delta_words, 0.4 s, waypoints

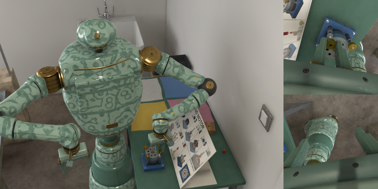R -304 1060 806, 1 100 1, -94 1 -33, 98. L 63 1199 1011, -1 100 0, -94 -1 -34, 19. Base. Camera 1335, -2 63 77, 100 2 0

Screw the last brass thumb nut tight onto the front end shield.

R right 0 L down 2 tipaway 0 close 6
